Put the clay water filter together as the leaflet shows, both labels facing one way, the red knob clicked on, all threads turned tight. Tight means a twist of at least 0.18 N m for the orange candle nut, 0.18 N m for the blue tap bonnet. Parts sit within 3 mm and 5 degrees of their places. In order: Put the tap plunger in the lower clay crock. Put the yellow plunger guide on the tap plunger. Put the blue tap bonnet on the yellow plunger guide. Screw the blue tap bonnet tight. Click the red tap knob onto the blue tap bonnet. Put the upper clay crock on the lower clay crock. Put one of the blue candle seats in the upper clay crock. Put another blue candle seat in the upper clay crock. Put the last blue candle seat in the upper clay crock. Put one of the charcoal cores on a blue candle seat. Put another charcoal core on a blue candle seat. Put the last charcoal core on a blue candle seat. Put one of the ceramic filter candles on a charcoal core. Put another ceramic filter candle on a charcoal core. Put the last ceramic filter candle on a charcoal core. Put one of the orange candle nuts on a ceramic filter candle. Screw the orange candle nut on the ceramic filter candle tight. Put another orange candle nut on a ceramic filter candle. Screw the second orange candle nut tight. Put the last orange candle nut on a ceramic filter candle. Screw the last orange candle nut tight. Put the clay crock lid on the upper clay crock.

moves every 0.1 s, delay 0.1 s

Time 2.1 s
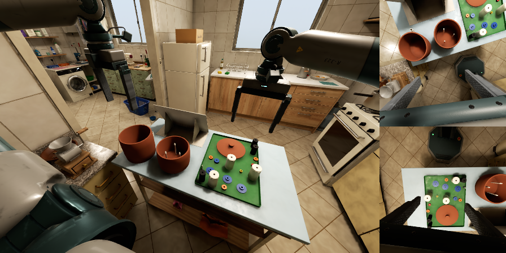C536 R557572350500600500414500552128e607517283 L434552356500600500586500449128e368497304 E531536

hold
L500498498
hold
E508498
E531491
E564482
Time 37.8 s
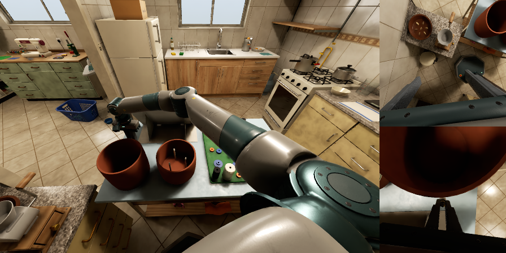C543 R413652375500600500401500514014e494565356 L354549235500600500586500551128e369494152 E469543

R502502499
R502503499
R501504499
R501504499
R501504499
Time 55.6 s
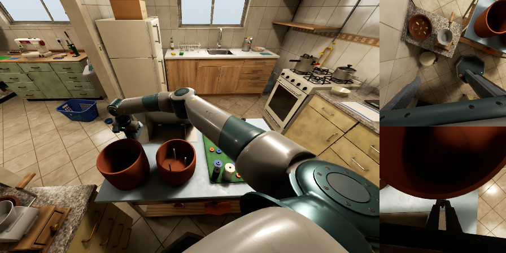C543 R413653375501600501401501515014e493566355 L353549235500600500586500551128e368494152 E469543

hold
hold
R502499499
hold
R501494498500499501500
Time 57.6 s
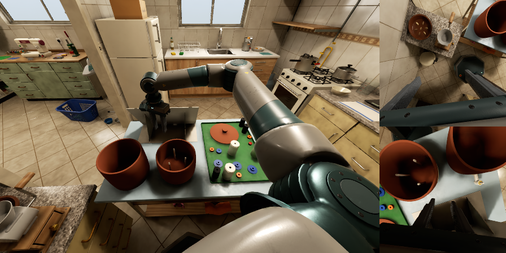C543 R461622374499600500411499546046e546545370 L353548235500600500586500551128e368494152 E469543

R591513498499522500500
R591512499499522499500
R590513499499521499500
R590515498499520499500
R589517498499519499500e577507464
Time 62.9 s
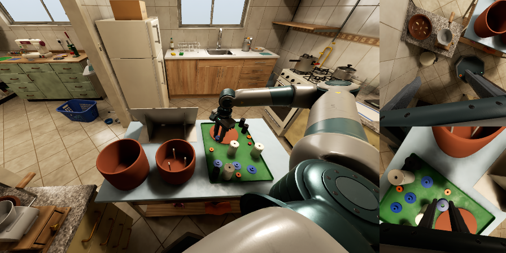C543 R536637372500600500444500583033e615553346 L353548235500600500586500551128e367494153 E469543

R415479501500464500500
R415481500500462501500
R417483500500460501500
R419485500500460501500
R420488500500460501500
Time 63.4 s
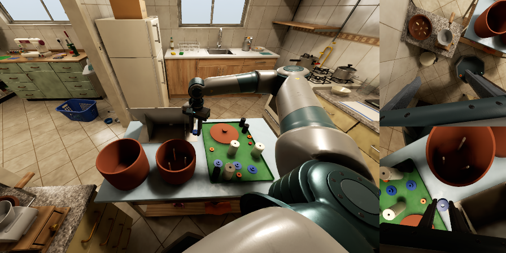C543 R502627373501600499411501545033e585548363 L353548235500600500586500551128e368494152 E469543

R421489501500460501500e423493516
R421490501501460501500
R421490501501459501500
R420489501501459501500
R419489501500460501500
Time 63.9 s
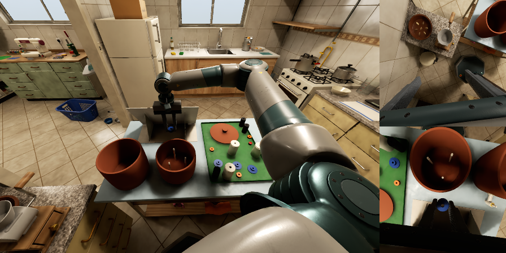C543 R468622374501600499401501489033e553545370 L353548235500600500586500551128e368494152 E469543

R417489501500461501500
R415489501501462501500
R414489501501464502500
R416493501501467502500e414501472
R428513501501472502500
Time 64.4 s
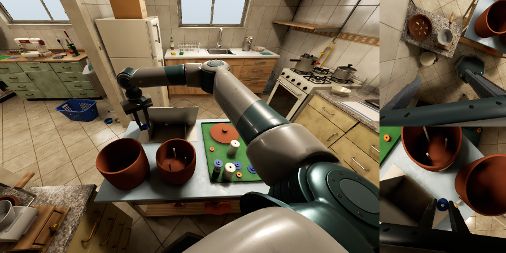C543 R433618375501600499422500437033e518545366 L353548235500600500586500551128e369494152 E469543

R444536501501478501500
R467558501502486501500
R486567502
R498560502
R503546501
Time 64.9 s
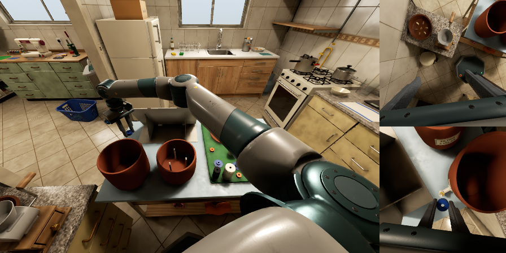C543 R411633375501600499444500417033e494556356 L354549235500600500586500551128e369494152 E469543

R503526500
R502512500500500500500
hold
R502500500
hold
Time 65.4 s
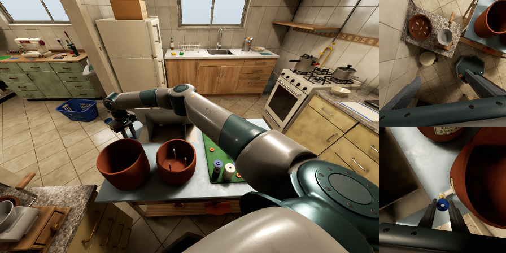C543 R411645375500600500445500417033e493563355 L354549235500600500586500551128e369494152 E469543

hold
hold
hold
R503499499
hold
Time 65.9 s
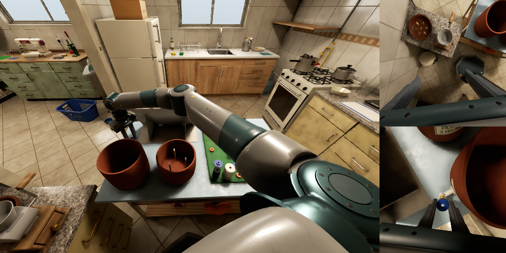C543 R411646375501600500444500417033e493563355 L354549235500600500586500551128e369494152 E469543

hold
R503498500
hold
hold
hold
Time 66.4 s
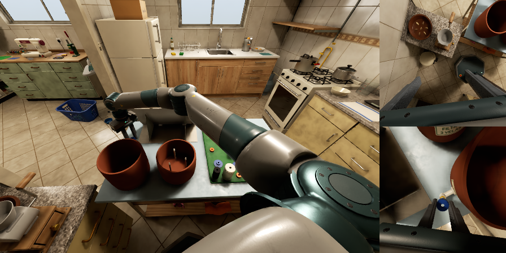C543 R412645376501600500444500417033e494563356 L354549235500600500586500551128e369494152 E469543

R505500497
R507502496
R508506496
R505509497
R503508498
hold
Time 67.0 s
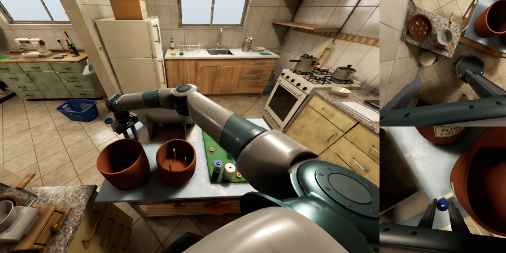C543 R414648374501600500444500417033e495563357 L354549235500600500586500551128e368494152 E469543

hold
hold
R502499500
hold
hold
R501500501
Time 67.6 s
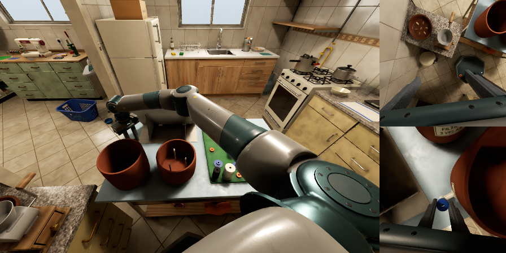C543 R414649375501600500444500417033e495564357 L354549235500600500586500551128e369494152 E469543

R501502501
R501504501
R501506500
R502506500
R502507499
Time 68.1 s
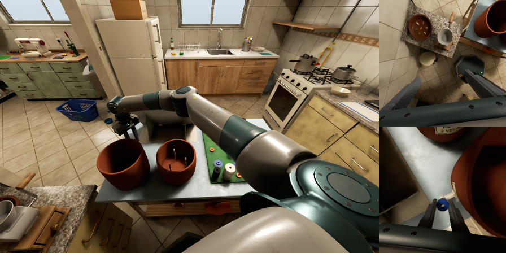C543 R413650375501600499444500417033e495565356 L354549235500600500586500551128e369494152 E469543

R502506499
R502507499
R501506499
R501507499
R501506500
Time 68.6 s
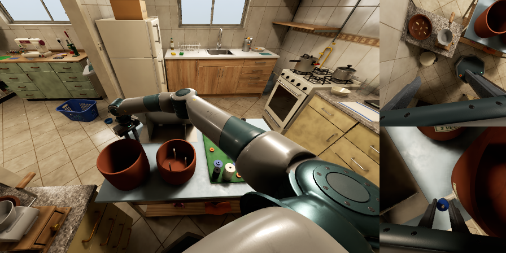C543 R414653375501600500444500417033e495567356 L354549235500600500586500551128e369494152 E469543

hold
R502501500
R502499500
hold
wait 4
R502499500500524500500
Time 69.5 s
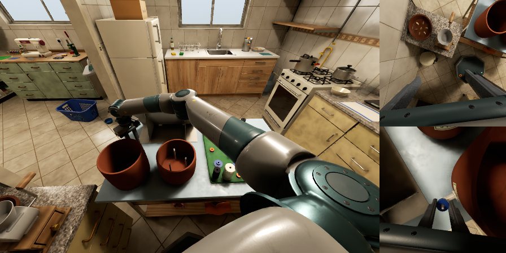C543 R413654375500600500444500417033e494568356 L354549235500600500586500551128e369494152 E469543

R502499500500547500500
R502499500500566500500
R501500500500572500500
R501500500500574500500
R501500500500575500500
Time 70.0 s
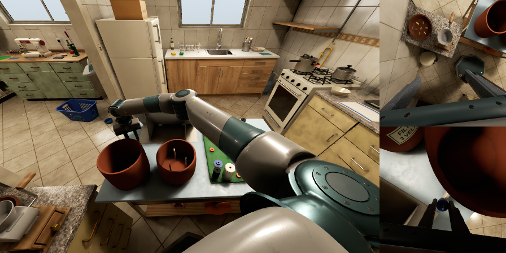C543 R413654375500600499407500464033e495568356 L354549235500600500586500551128e369494152 E469543

R501500500500575500500
R501500500500575500500
R502500500500575500500
R502500500500574500500
R502500501500574500500
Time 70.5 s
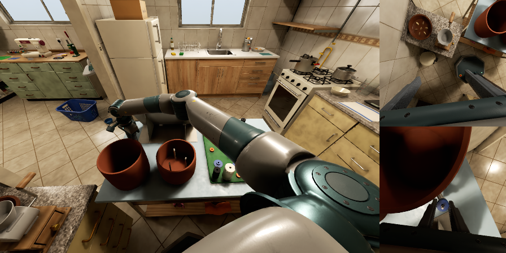C543 R413655375500600499424500565033e494569356 L354549235500600500586500551128e369494152 E469543

R502500501500574500500
R502500501500575500500
R502500501500575500500
R502501501500574500500
R502501501500574500500
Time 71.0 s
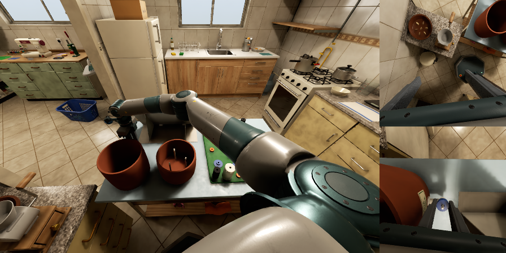C543 R413655375500600500520500598033e495569356 L354549235500600500586500551128e369494152 E469543

R502501500500567500500
R502501500500546500500
R502501500500524500500
hold
hold
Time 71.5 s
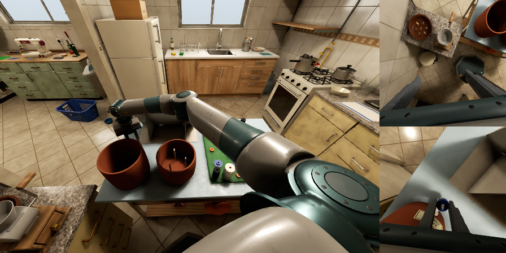C543 R413655375500600500585500552033e495569356 L354549235500600500586500551128e369494152 E469543

hold
R501499500
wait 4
R502499500500500500510
R502499500500500500509
hold
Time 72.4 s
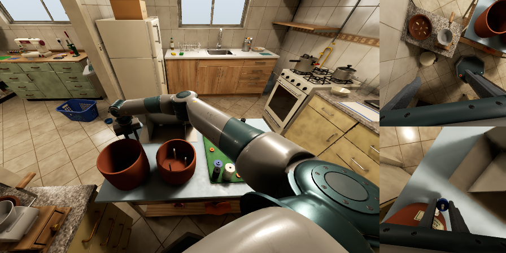C543 R413655375500600500586500550037e495569356 L354549235500600500586500551128e369494152 E469543

hold
R501499498500488500500
R501500498500469500500
R501500499500450500500
R502500499500438500500
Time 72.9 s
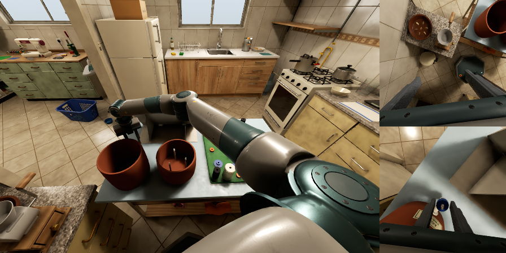C543 R413655375500600500580500560042e495569355 L354549235500600500586500551128e369494152 E469543

R502499499500433500500
R502499499500431500500
R502499500500430501500
R502499500500430501500
R502499500500430500500
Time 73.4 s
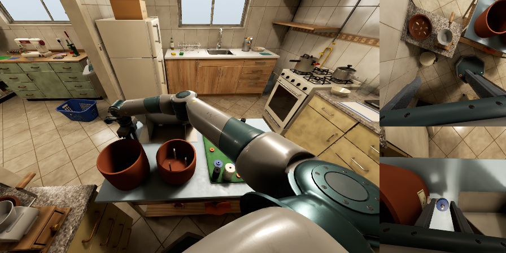C543 R413655375500600500499500600042e495569355 L354549235500600500586500551128e369494152 E469543

R502499499500430500500
R501499499500430500500
R501498499500430500500
R501498499500430500500
R502498499500431500500
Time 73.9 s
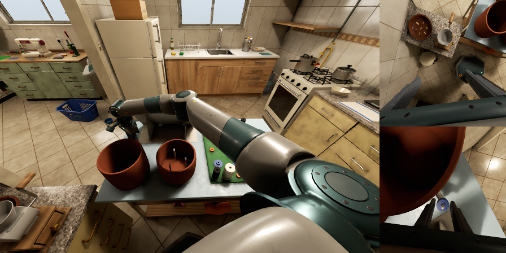C543 R413655375500600500415500553042e495569355 L354549235500600500586500551128e369494152 E469543

R502499499500431500500
R502499500500430500500
R501499500500438500500
R501499500500459500500
R501499499500480500500
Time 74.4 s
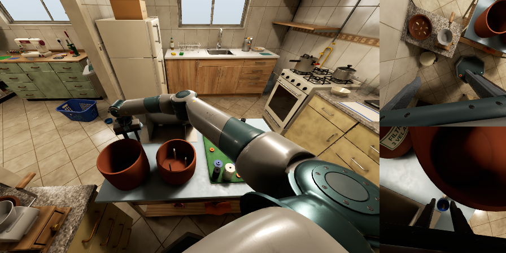C543 R413655375500600500409500458042e494569355 L354549235500600500586500551128e369494152 E469543

hold
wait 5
R501498499
hold
hold
hold
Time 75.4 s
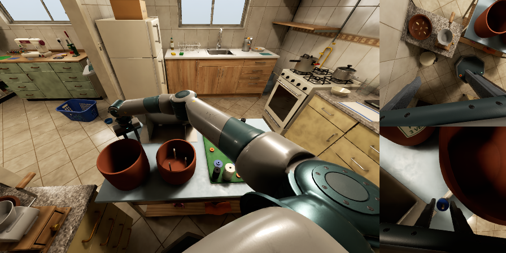C543 R413655375501600500418500443042e494569355 L354549235500600500586500551128e369494152 E469543

R501499500500500500460
R501499500500500500460
R501499499500500501490
R501499499500500501490
R501499499500501500490
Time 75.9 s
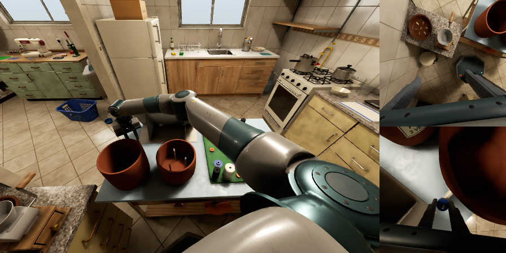C543 R413655375500600500418500443033e494569355 L354549235500600500586500551128e369494152 E469543

R501499499500518500500
R501499499500540500500
R501499500500558500500
R501499500500567500500
R501499500500569500500
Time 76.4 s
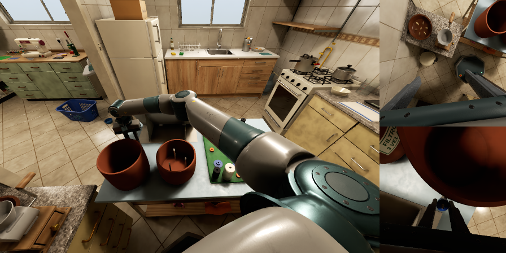C543 R413655375500600500401500483033e494569355 L354549235500600500586500551128e368494152 E469543

R501499500500570500500
R501499500500570500500
R501499500500570500500
R501499500500570500500
R501499500500570500500
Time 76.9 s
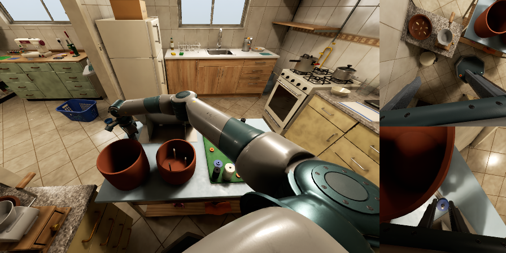C543 R413655375500600500433500574033e494569355 L354549235500600500586500551128e368494152 E469543

R501499500500570500500
R501499500500570500500
R501499500500570500500
R501499500500570500500
R501499500500570500500
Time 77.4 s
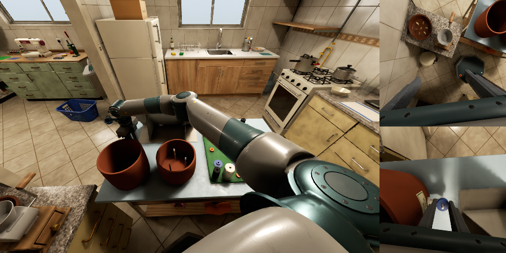C543 R413655375500600500527500596033e495570355 L354549235500600500586500551128e368494152 E469543

R501499500500569500500
R501499500500552500500
R501499500500530500500
hold
hold
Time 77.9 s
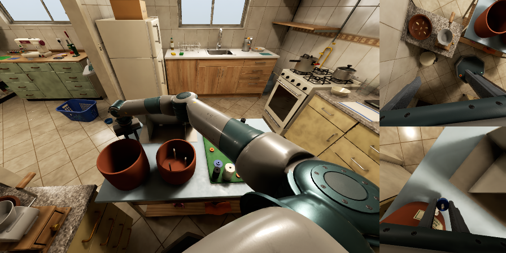C543 R413655375500600500585500552033e495570355 L354549235500600500586500551128e368494152 E469543

hold
hold
R501499501500500500510
R501499501500500500509
hold
R502499499
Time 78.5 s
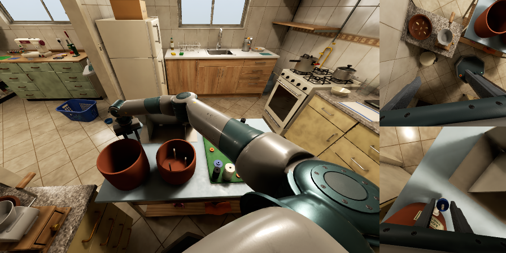C543 R413655375500600500586500551042e494570355 L354549235500600500586500551128e369494152 E469543

R502499499500491500500
R502499499500470500500
R502499499500448501500
R502499499500435501500
R502499500500430501500
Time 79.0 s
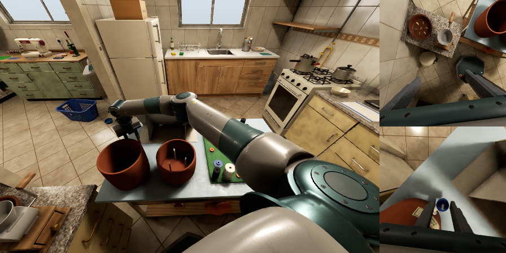C543 R413655375500600500570500572042e494570355 L354549235500600500586500551128e369494152 E469543

R501499500500428500500
R501499499500428500500
R501499499500428500500
R502499499500428501500
R502499500500428501500
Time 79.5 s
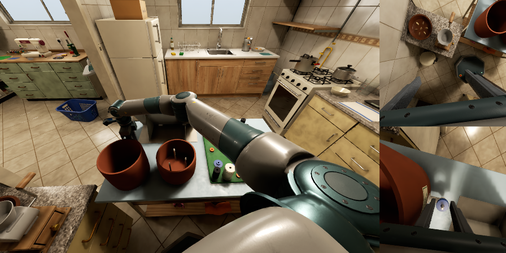C543 R413655375500600499475501597042e494570355 L354549235500600500586500551128e369494152 E469543

R502499500500428501500
R501499499500428500500
R501499499500428500500
R501499499500428500500
R502499500500428500500
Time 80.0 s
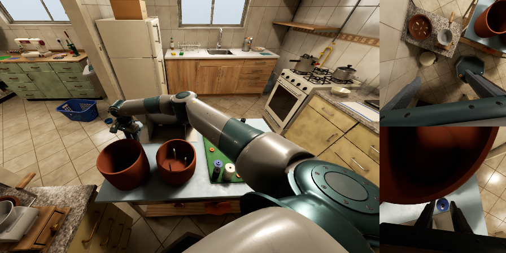C543 R413655375500600499404500528042e494570355 L354549235500600500586500551128e369494152 E469543

R502498500500442501500
R502498500500465500500
R502499499500485500500
hold
hold
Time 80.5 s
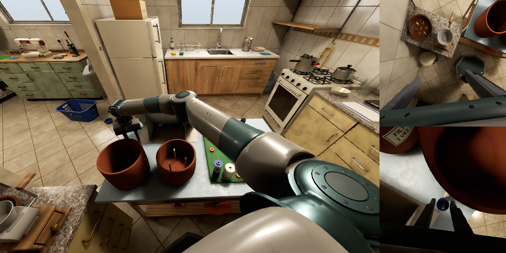C543 R413655375500600499409500458042e494569355 L354549235500600500586500551128e369494152 E469543

hold
R502499500500500500460
R502499500500500501460
R502499500500500501462
hold
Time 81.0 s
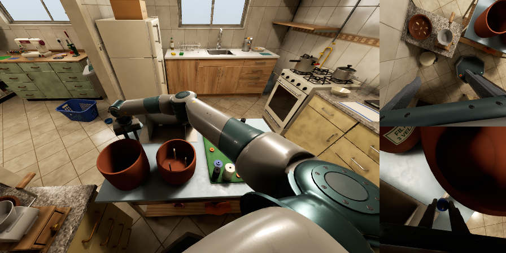C543 R413655375500600499410500457033e494569355 L354549235500600500586500551128e369494152 E469543

R501499500500506500500
R501499500500526500500
R501499500500548500500
R501499500500563500500
R502499500500569500500
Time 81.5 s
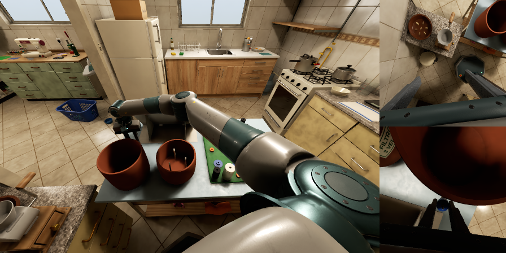C543 R413655375500600499401500489033e494570355 L354549235500600500586500551128e369494152 E469543

R502499500500571500500
R502499500500572500500
R502499500500572500500e497498499
R501499500500572500500
R501499500500572500500
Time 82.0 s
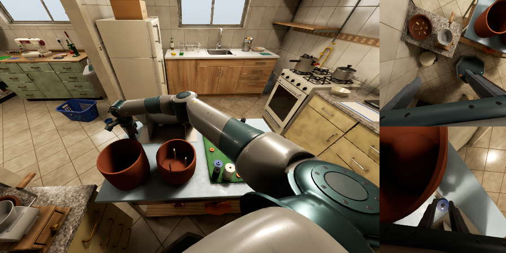C543 R413655375500600500438500579033e495570356 L354549235500600500586500551128e369494152 E469543

R501499500500573500500
R501499500500573500500
R501499500499572500500
R501499500499572500500
R501499500499572500500
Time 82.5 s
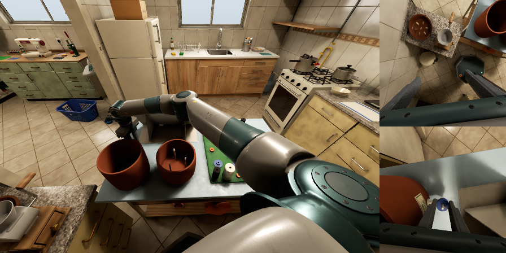C543 R413655375500600500536500593033e495569356 L354549235500600500586500551128e368494152 E469543

R501499500500562500500
R501499500500540500500
R501498500500519500500
hold
hold
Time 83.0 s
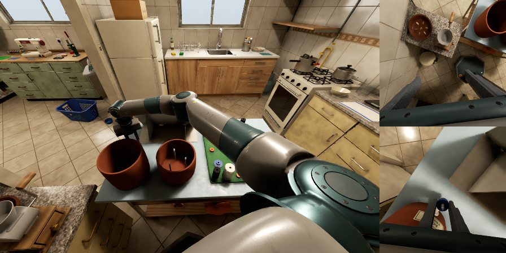C543 R413655375500600500586500551033e495570355 L354549235500600500586500551128e369494152 E469543

hold
R501498500500500500510
R501498500500500500509
hold
hold
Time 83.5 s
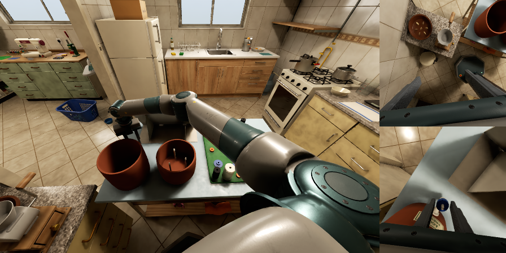C543 R413655375500600500587500550042e495570355 L354549235500600500586500551128e369494152 E469543

R502499499500497500500
R502499499500479501500
R502499499500458501500
R502499499500440501500
R501499499500433500500
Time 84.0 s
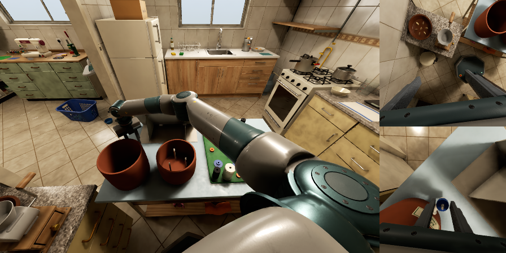C543 R413655375500600500569501572042e495570355 L354549235500600500586500551128e369494152 E469543

R501499500500431500500
R501499500500431500500
R502499499500430501500
R502499499500430501500
R502499499500430501500
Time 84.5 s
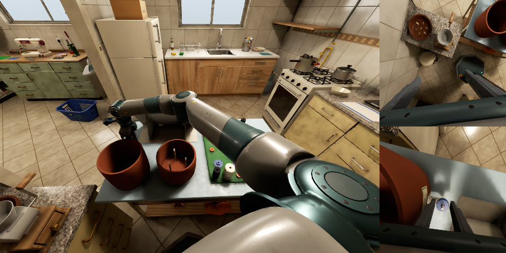C543 R413655375500600499478501597042e495569355 L354549235500600500586500551128e369494152 E469543

R501499500500431500500
R501499500500431500500
R501499499500431500500
R502499499500430501500
R502499499500430501500
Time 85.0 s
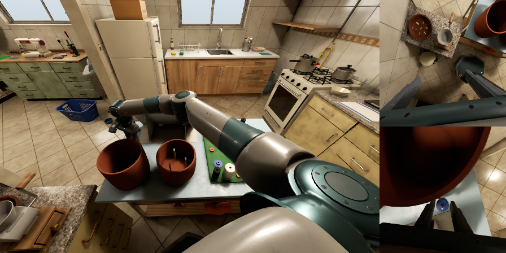C543 R413655375500600499406500534042e494569355 L354549235500600500586500551128e369494152 E469543

R502499500500430501500
R502499500500433500500
R501499499501451500500
R501498499501472500500
hold
